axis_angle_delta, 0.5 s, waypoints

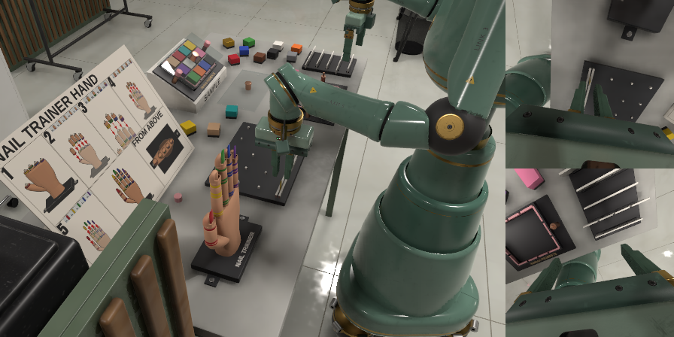R 366 -189 107, 0 0 -100, 0 -100 0, 110. L 322 385 73, 0 0 -100, 99 16 -1, 16. Base. Camera 46 1017 693, 36 -65 -67, -87 -49 1

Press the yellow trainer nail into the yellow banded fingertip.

left position: 0.0 0.1 -2.7; rotation: -0.01 0.03 1.00 0.5
base: 0.0 0.0 0.0
